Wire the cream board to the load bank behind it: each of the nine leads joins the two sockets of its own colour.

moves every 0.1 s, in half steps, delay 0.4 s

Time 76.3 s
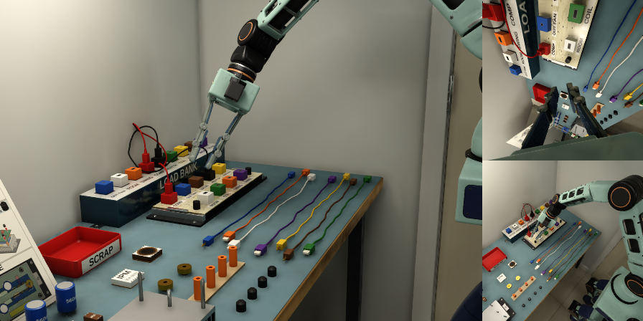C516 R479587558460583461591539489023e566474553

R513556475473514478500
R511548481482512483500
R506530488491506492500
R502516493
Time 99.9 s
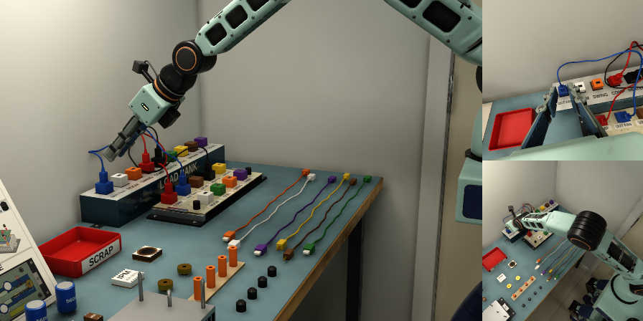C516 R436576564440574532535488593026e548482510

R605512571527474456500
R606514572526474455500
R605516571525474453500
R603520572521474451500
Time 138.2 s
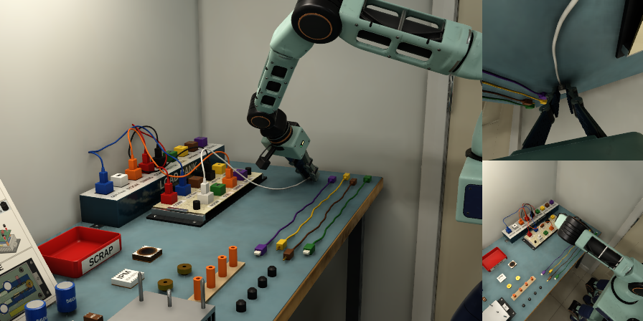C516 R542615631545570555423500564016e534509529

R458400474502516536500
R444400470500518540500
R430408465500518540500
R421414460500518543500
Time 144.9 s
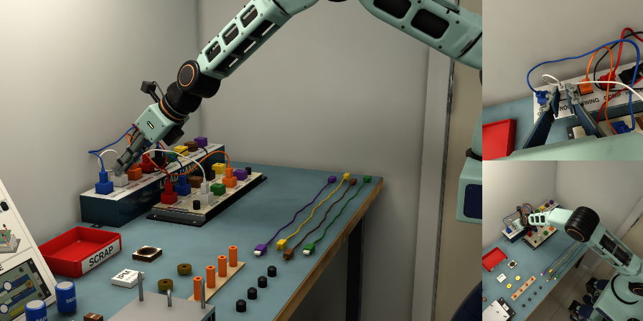C516 R432592577436571530542499591016e541492524

hold
hold
hold
hold
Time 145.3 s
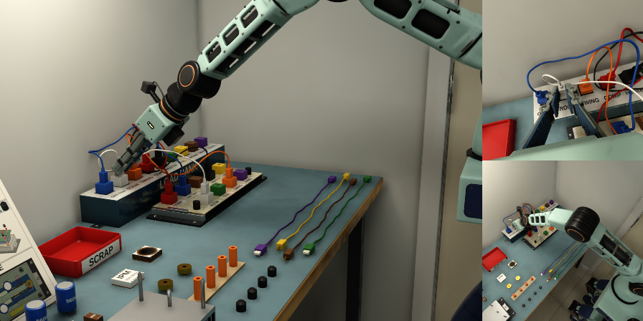C516 R432592577436571530542499591016e541492524

hold
R496500501
R494498502501500502500
R494496502
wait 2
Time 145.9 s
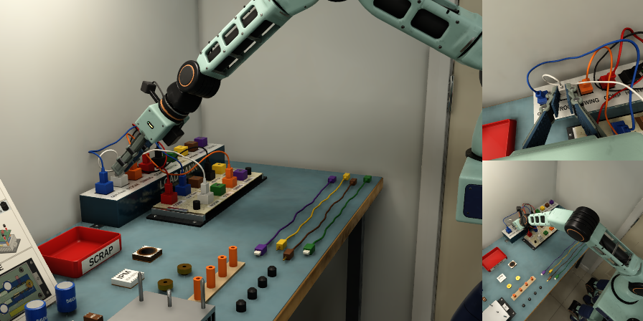C516 R432592577436571530542499591016e541492524

R500500500500500500500
hold
hold
hold
R500500500500500500510
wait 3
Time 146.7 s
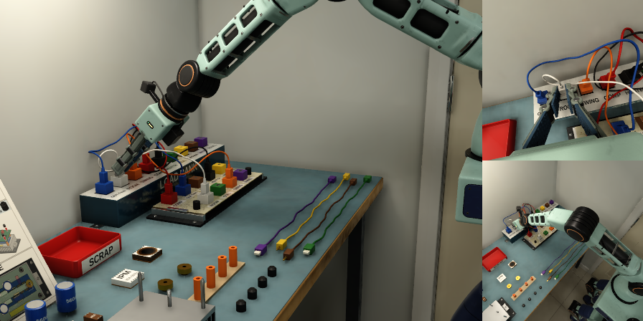C516 R432592577436571530542499591016e541492524

R503494498
R511474494501500502500
R524450492506496498500
R539426488513490487500
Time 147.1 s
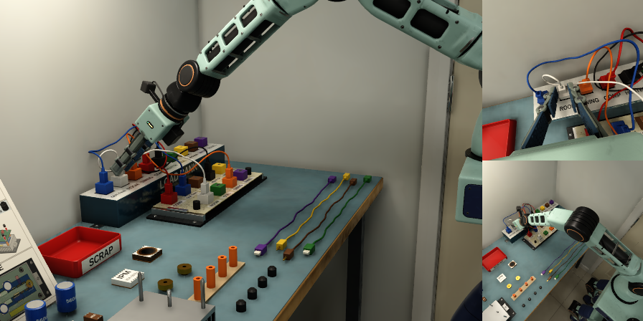C516 R432592577436571530542499591026e541492524

R558420493519486475500
R581434511527482466500
R600460529530478460500
R610486539530476457500
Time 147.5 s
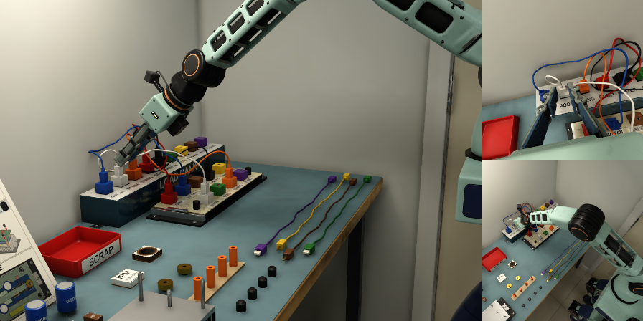C516 R438580575439572532537491592026e546484519

R613502539530476457500
R616510540527476456500
R616514540525476453500
R614516541522474453500e511492481
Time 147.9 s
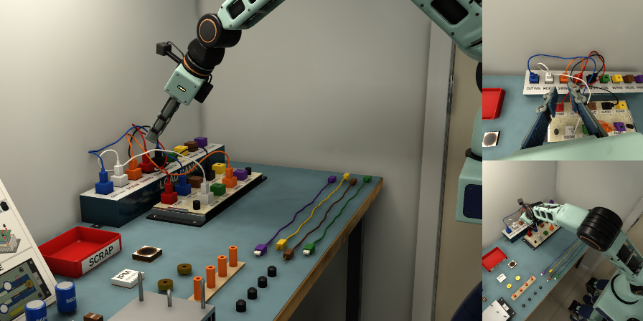C516 R460573581455580539514463592026e554475509

R616518540521472451500e508494484
R616520540521472451500e507496490
R614522541518474451500e502500493
R613526539515474451500
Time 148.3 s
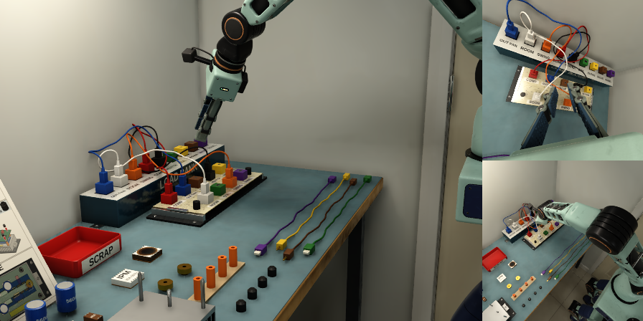C516 R485575589474584547481448583026e558471505

R613530539514474449500
R612536540512474450500
R608542538509474450500
R606552540508476448500
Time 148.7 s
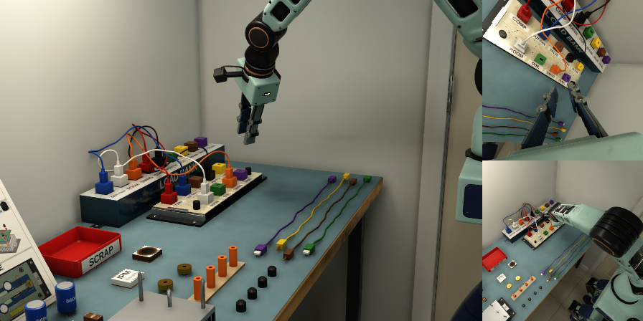C516 R510581598494584554447452569026e559470504

R595560535507478450500
R586568533503478452500
R569570528503480458500
R554566521501486469500
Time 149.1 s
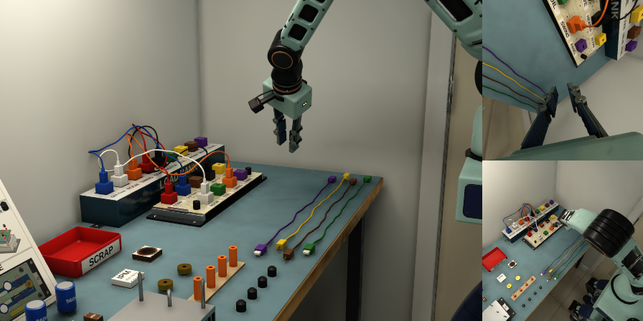C516 R534591606514579560420473554026e554475505

R533552513501492482500
R516532508500498490500
R505516504
R501506502
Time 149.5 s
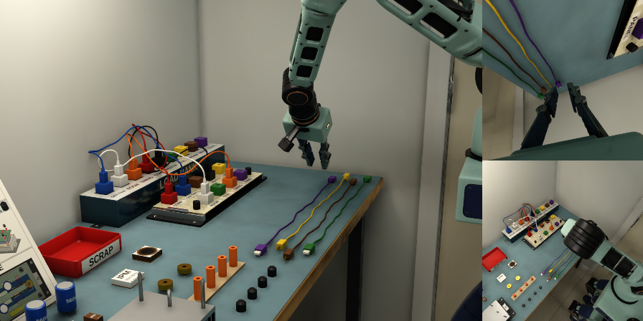C516 R548605612527572564409497542026e542490507

hold
hold
hold
hold
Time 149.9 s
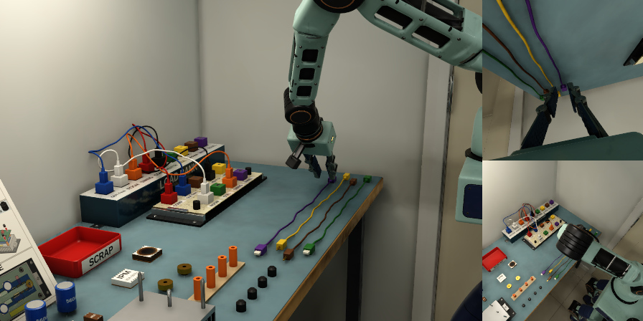C516 R549608612529571564409499542026e539495508

R505500509
R509502518500498500500
R513506530
R516510538
R518520539502500499500
R515526536
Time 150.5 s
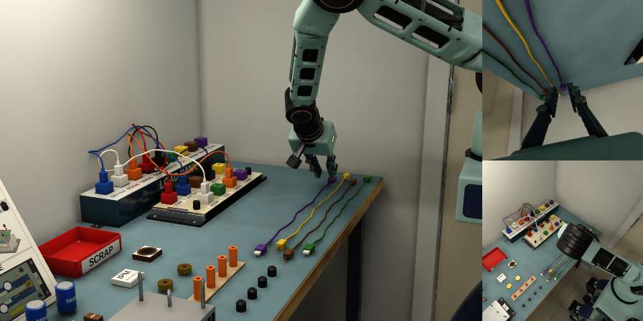C516 R550609614529571564409499541026e539495509

R511524524
R507522515
hold
R501506502
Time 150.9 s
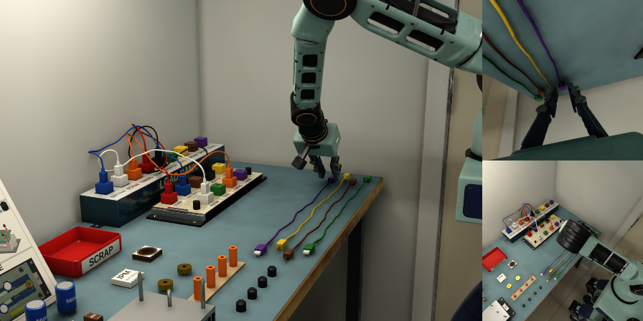C516 R554613623529571564409500541026e536500516

hold
R501506502501500502490
R501506502501500502490
R501506502500500500474
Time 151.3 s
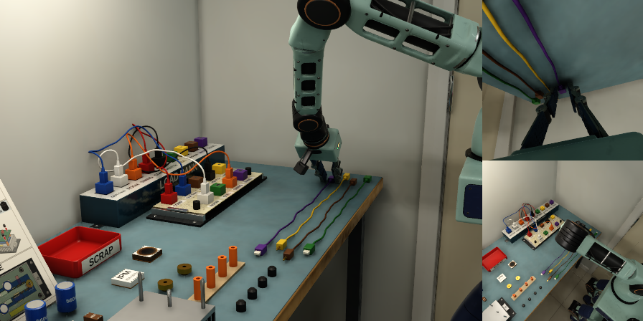C516 R554615624529571564409500541026e535502518

hold
hold
hold
hold
R497504502
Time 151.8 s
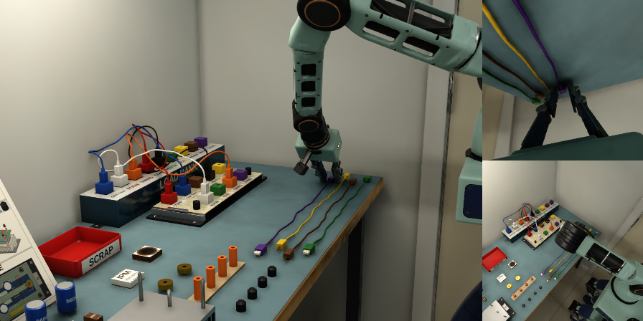C516 R554615624529570565409500541025e535503517

hold
hold
R490486500500500507500
R483464498499504516500
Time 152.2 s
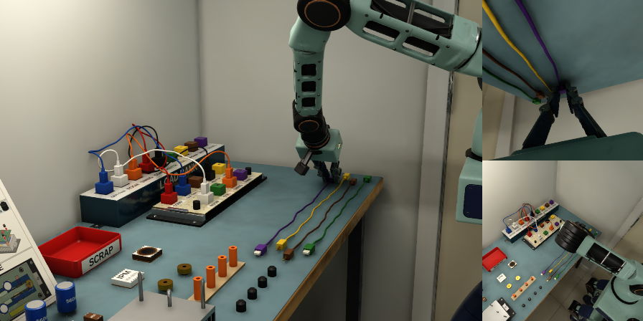C516 R555615624529570565409500542016e535503517

R482448493498512527500
R480446493498518537500
R477444493498522544500
R471442492497524548500
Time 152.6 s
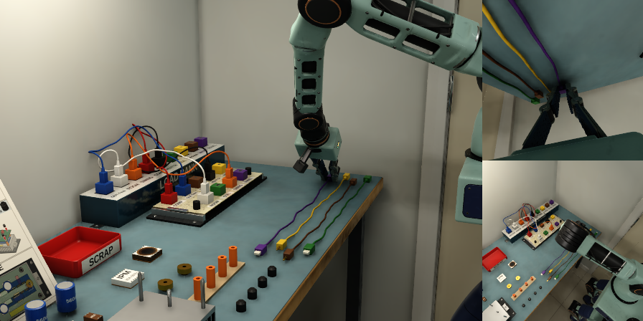C516 R552610624525573564410493544015e537498517

R464446492494524548500
R460450493491524547500
R455456494490524546500
R452462494490524546500
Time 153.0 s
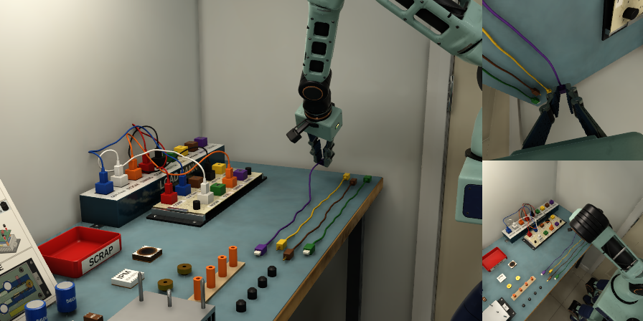C516 R548599622511579560423468556015e549480521

R448466495487526545500
R445470494484526545500
R444474495483526546500
R444480495481524545500
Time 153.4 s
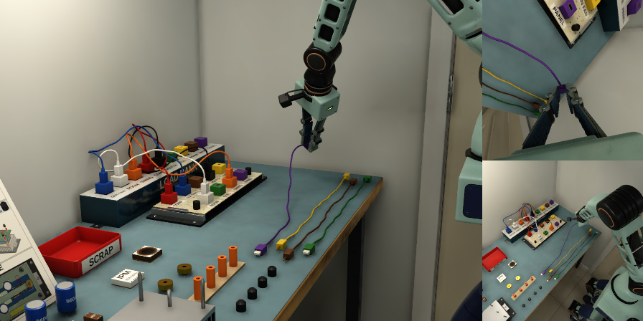C516 R538589621493584554450450571015e564466527

R439484496480524543500
R438488497478526544500
R439496496476524544500
R439502496474524542500
